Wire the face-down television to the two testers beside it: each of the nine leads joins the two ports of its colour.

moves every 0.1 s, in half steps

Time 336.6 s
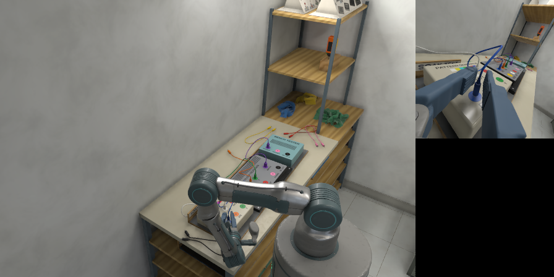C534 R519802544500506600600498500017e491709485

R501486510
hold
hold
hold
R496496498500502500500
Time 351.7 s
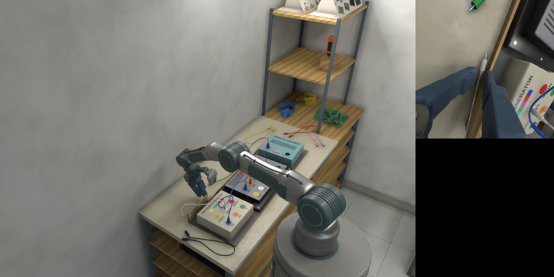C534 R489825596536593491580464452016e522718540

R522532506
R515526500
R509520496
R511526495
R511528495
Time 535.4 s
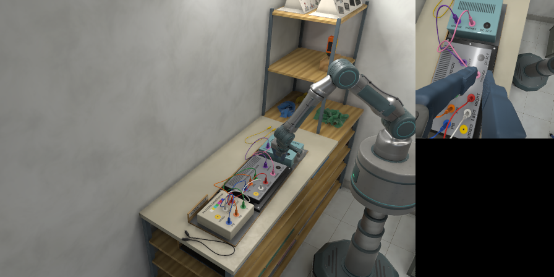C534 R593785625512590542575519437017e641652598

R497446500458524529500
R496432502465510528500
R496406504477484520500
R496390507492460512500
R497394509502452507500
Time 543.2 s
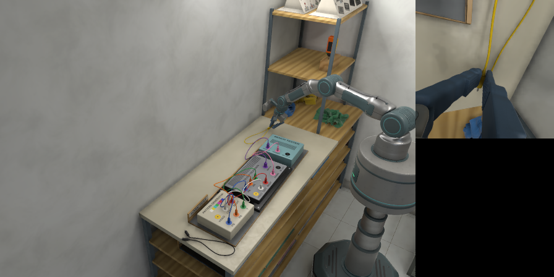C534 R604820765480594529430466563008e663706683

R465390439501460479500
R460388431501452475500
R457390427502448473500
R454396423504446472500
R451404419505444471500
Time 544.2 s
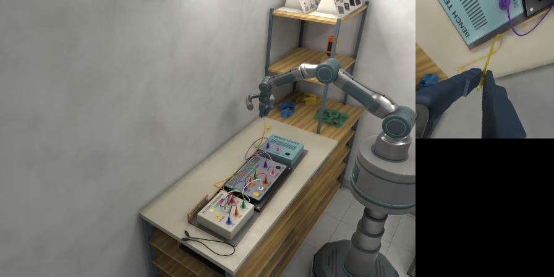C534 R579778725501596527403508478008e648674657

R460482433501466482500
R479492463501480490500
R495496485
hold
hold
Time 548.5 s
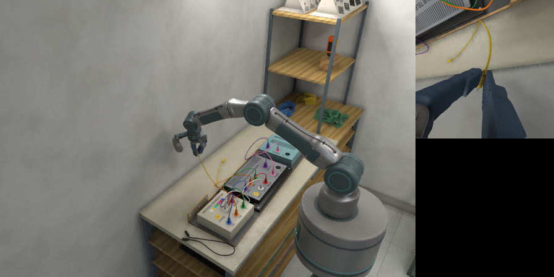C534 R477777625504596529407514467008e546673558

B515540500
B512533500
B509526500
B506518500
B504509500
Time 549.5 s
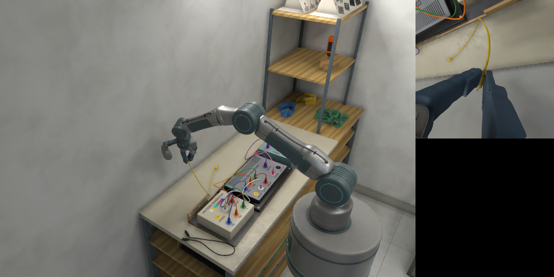C534 R466777611504596528407514467008e535673545

R494496483498496493500
R487496469497490486500
R481498451494482474500
R487498440492474464500
R503498432489468454500
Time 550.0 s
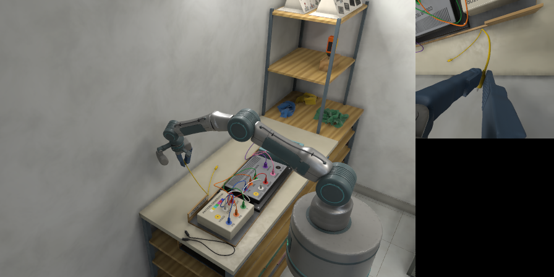C534 R463777603517595526415527455008e529681541

R519496430488466449500
R531494432487464448500
R539494434488464447500
R543494434488464447500
R545494435489466446500
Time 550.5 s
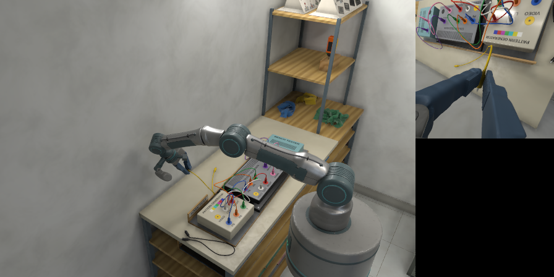C534 R469776587549583527452552429008e521693533

R545494436487466447500
R545494438489466448500
R545498440487464448500
R544502440487464448500
R542506441488466449500
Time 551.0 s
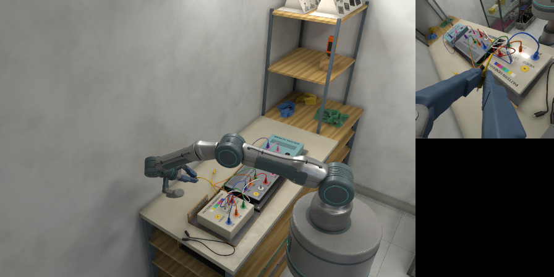C534 R480776571571558539503553415008e516696522

R540508443488466447500
R538512445489466448500
R536516446489464448500
R536522446487464447500
R535526449488466447500
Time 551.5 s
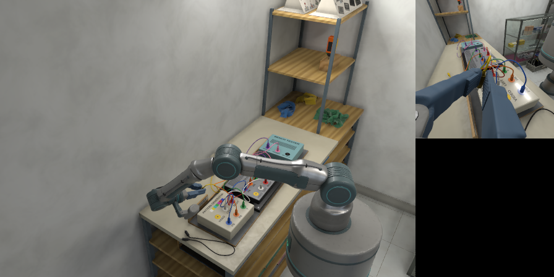C534 R489780557576528559550532420008e512700508

R531530451488466449500
R530538450488468453500
R534548447491472461500
R536560449492480469500
R537564463495490484500
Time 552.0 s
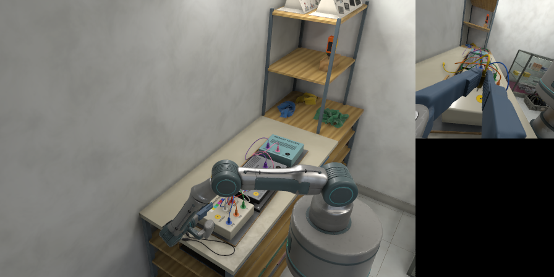C534 R497791544564507576576500435008e510709494

R538562488498496493500
R538548516
R538532536
R533514538
R526506529
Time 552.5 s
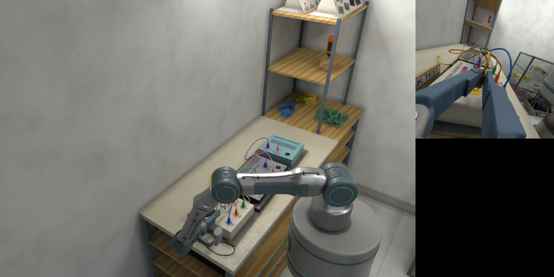C534 R506803548563505577577497437008e510716496

R516500516
hold
hold
hold
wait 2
R503498503
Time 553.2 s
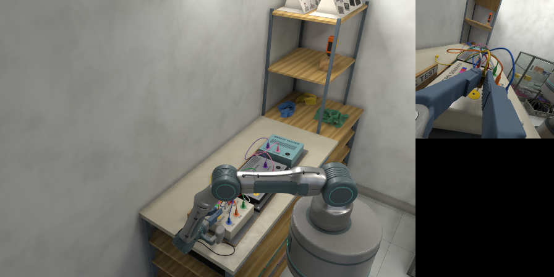C534 R507803549563505577577497437008e510715498

hold
hold
hold
R500502504
R498508507
R499514507
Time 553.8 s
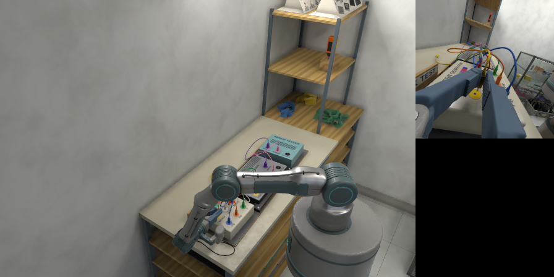C534 R507804550563505577577497437008e510716498

R500514504
R503512501
R503508501
R503504501
hold
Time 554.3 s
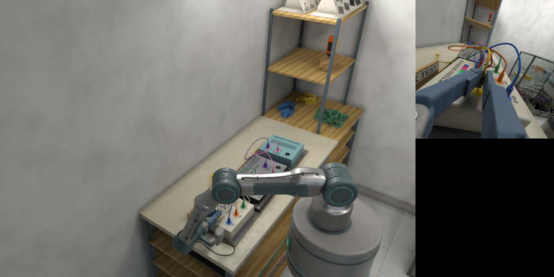C534 R507807551563505577577498437008e510719499

hold
R503506501
R503512501
R503518501
R502520504
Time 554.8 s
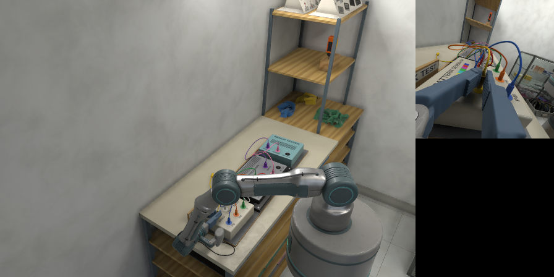C534 R507808551563504577577498437008e510721499

R503522503
R503526503
hold
hold
R503506503
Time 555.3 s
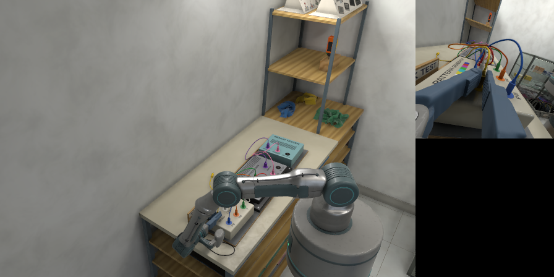C534 R507809550563503577577498437008e511724499

R503494503
R503492503
hold
hold
hold
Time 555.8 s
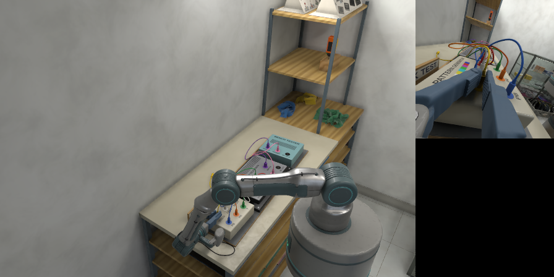C534 R507809551563505577577497437008e510721499

hold
hold
R502504499
R502510499
R503510501
R503508501498500501508
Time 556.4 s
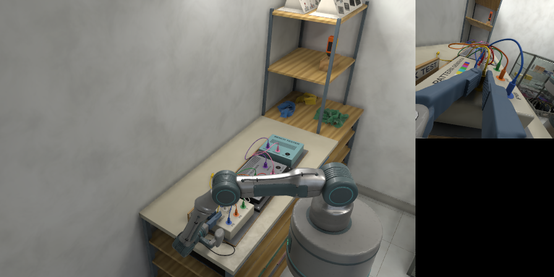C534 R507809551563504577577498437008e510722499

R503504501498500501500
R502502499
R496498491
R489490479
R480478465495500504500
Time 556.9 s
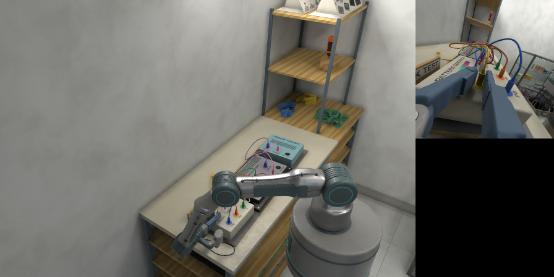C534 R505809549563505577577498437016e510722497

R475468461490502508500
R481460469479506521500
R493460483468512532500
R498460494464518542500
R502466496466522547500
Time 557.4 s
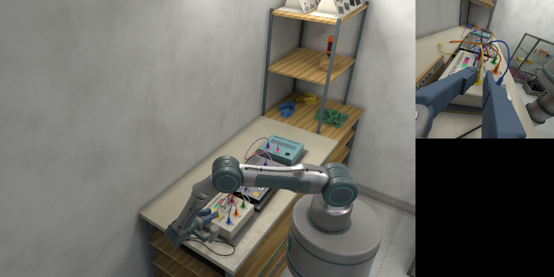C534 R501800542564533569573500432016e511699496

R501468499470526549500
R503470497472528550500
R503468500475530551500
R503468499478532552500
R502466501481534551500
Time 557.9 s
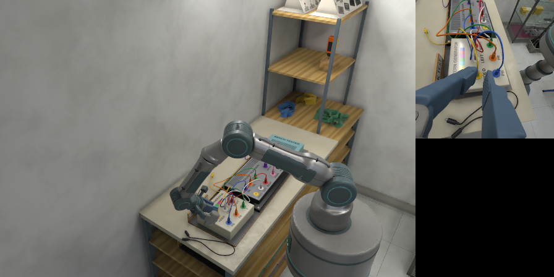C534 R501793541554573542552511415016e523669506

R500466500481534551500
R500462500483536549500
R500456500486538548500
R503432503495540544500
R505410507503540537500
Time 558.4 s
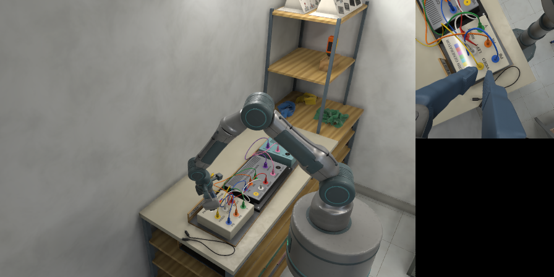C534 R501782542527595519515515402016e541646513

R505402507507534529500
R506414506507528520500
R504448504504516510500
hold
R502500500500500500500
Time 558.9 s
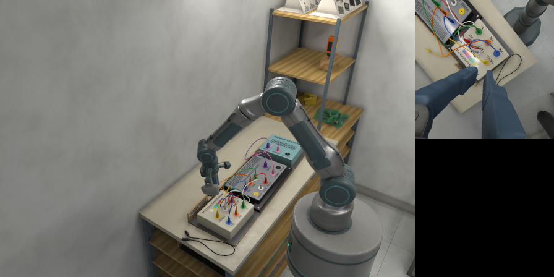C534 R502766543515597519493520402016e554634511

hold
R504496500
hold
hold
R502502524500506502500
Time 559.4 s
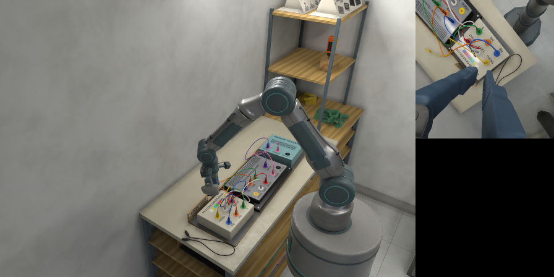C534 R502766543515597519493520402016e555633511

R503504550499516506500
R506510582495532511500
R506516602495544517500
R506526613494552520500
R506530613494556523500
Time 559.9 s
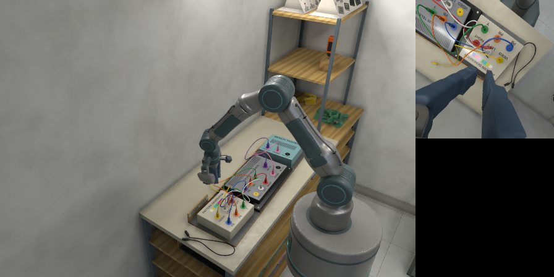C534 R502770564509599511463514408016e555637524

R506538612494558522500
R506542611495558521500
R504546609496558522500
R503550605495558522500
R504554603495558523500
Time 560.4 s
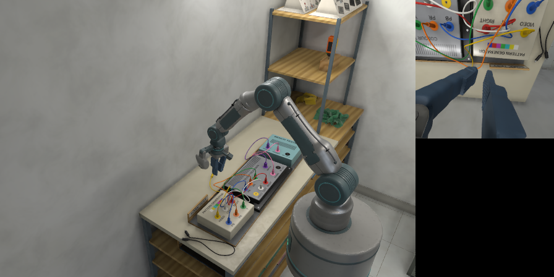C534 R503781592494600504421498439016e556648545

R502558602496558522500
R502558602495558523500
R502560600496558522500
R504560601496558524500
R504562599497558524500
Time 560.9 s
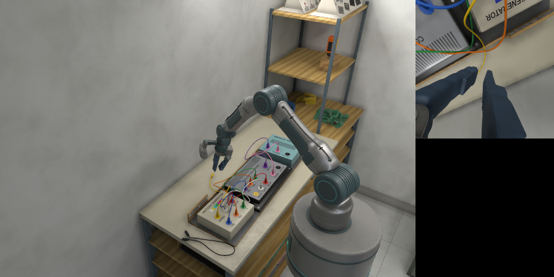C534 R503797619478597506403479487016e558665563

R503564599495558522500
R501568598496552520500
R502570596498540516500
R503568589500526512500
R504554569502514506500
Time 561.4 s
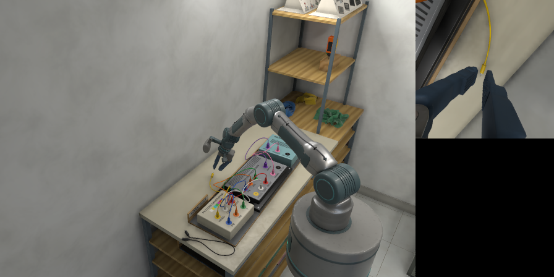C534 R504815645468594513410466526016e561689577

R501538546
R499518521
hold
R499496498
hold
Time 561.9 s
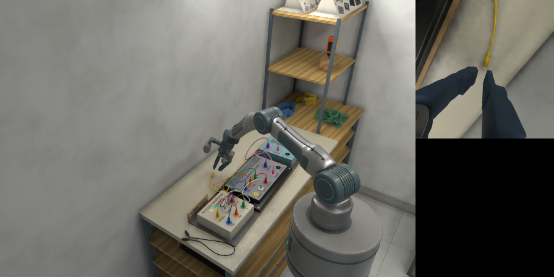C534 R504821651467593514411465528016e562698580

R501498496
R491506486499500503500
R479514475
R469526470
R468534473500502500500
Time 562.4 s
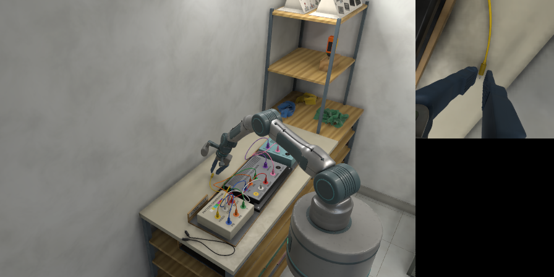C534 R499825647467593513411464528016e560700579

R478536484
R487530494
R494522500
R496516499
R497506499
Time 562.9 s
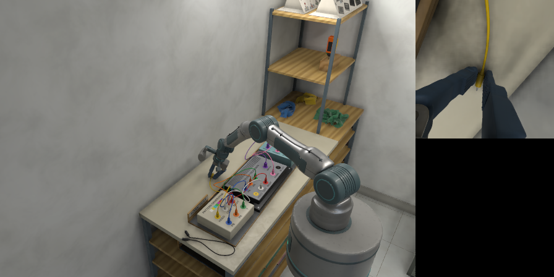C534 R496832646467593513411464529016e557707578

R499502498501500502491
hold
hold
hold
hold
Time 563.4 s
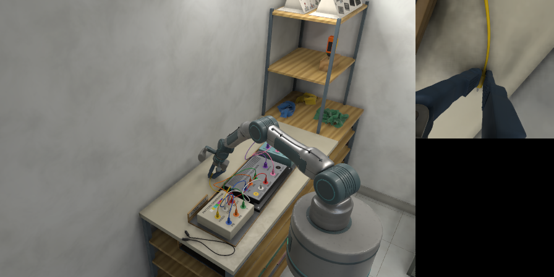C534 R496833646466593513411464529008e557708578

R501498497500500500500
R501498497500500500497
R501498497500500500504
R503496497
R504482494
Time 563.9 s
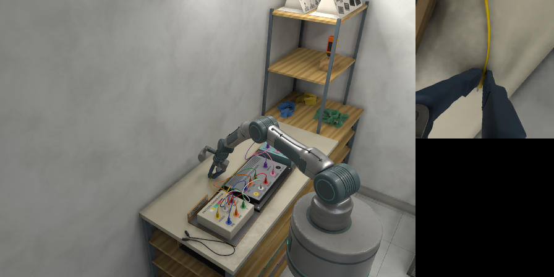C534 R496833646466593513411464529008e557708578

R506464492501500502500
R508428491496504508500
R508402491491508511500
R506396492487512517500
R503414490485514518500
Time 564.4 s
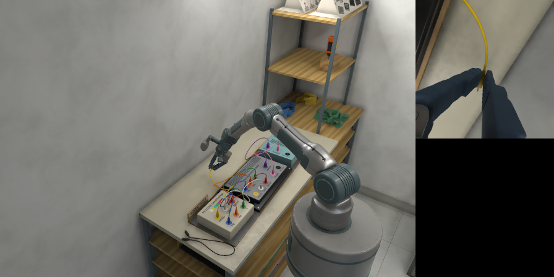C534 R497813645459590510417458537008e561692577

R502448495491510514500
hold
hold
hold
hold
hold
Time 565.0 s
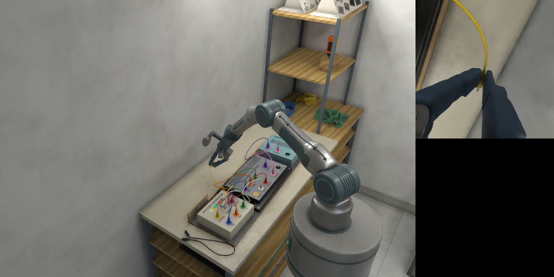C534 R497809645455589509420455541008e563688577

R502496495
R501496493
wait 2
R501496497
hold
R501484497499502503500
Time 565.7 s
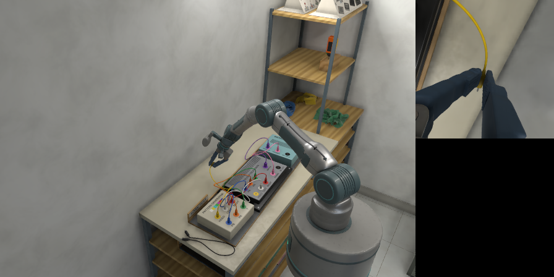C534 R497809644455589509420455541008e563687577

R501460497496504506500
R502426495492510512500
R503396492484516523500
R509376487480522532500
R521376475477526537500
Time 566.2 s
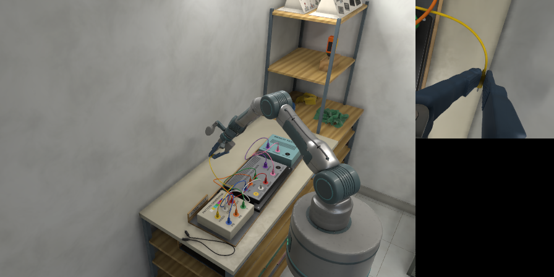C534 R497790643443582507433449554008e569674575

R539392459476528539500
R558418445474526538500
R576442434474524537500
R587464423476526538500
R596478415475528540500
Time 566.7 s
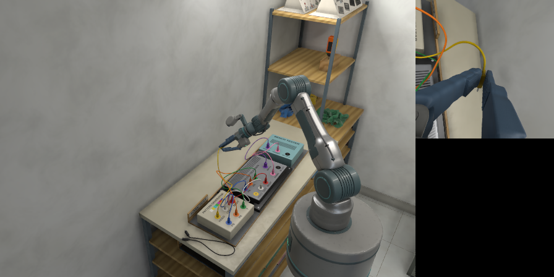C534 R512771630421561509467446578008e584655570

R600486411474528540500
R605490410472526541500
R605494410472526543500
R605496409472528543500
R607498411472528542500
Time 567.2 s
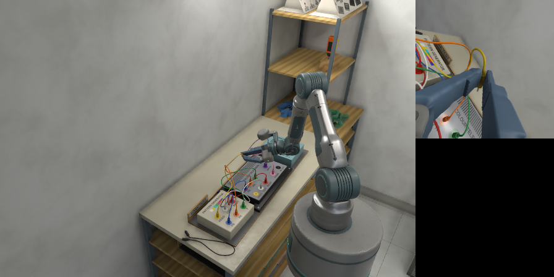C534 R539768609408533522508461592008e602654573

R605502411475528542500
R600512416475528541500
R585530429476526539500
R561556450478522536500
R536582468482518529500
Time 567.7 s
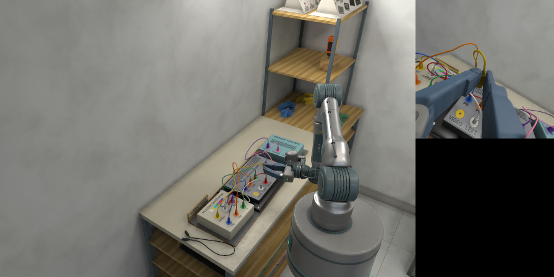C534 R562774591409509541539489591008e624676586

R516604484489512519500
R502610492495506511500
R492604498
R483584506
R469558513498500499500
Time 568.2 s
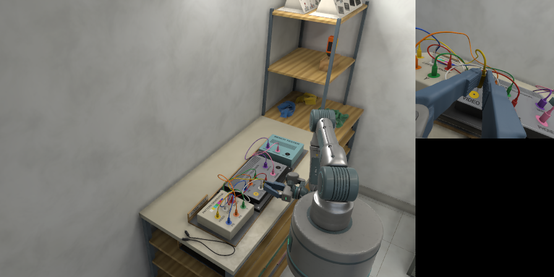C534 R562799590411502545545498589008e624710594

R463534518
R466516515
R476504510
R490498503
hold
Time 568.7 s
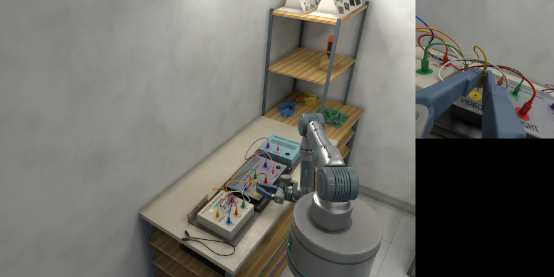C534 R555804594411503545545498589008e614713595

hold
hold
R496506499
R494516498
R494520498
